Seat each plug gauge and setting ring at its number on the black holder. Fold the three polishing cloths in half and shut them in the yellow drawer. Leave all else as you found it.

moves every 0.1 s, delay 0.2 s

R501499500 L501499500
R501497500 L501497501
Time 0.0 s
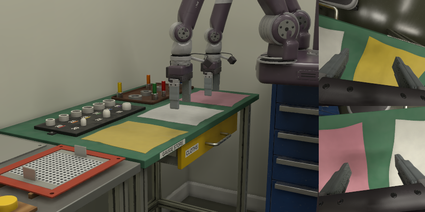C514 R552596686501600500458501409094e579474689 L513585592499600500458499409094e547467599

R501491501e500492500 L501491501e500492500
R502483501e499484500 L502483500e500484500
R501477500e501478500 L502476500e501478500
R501475500e503477500 L501473501e503476501
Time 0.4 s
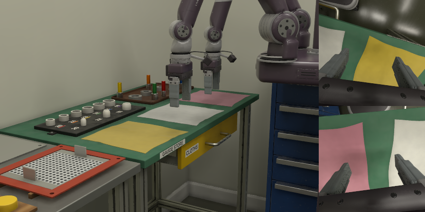C514 R552591686501600500458501409094e579470689 L513581592499600500458499409094e547463599

R501477501e501479500 L501476501e501479501
R501478501e500479500 L501478500e500480500
R501480500e499481500 L501480500e499481500
R501480500e499481500 L501480500e499481500
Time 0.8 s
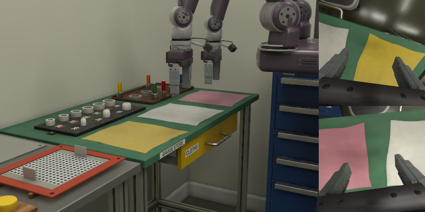C514 R552581686501600500458501409094e580460689 L513570592499600500458499409094e548453599

R502480500e499481500 L502480501e499481500
R502480501e499481500 L502480501e499481500
R502484501e497484500 L502483501e497483499
R501491501e496490500 L501491500e495489499
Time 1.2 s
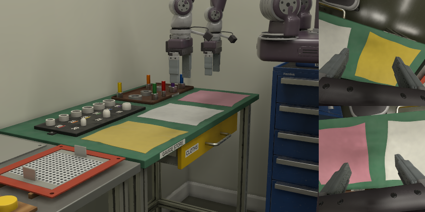C514 R552572686501600500458501409094e580451689 L513561592499600500458499409094e548444599

hold
hold
L502498501
hold
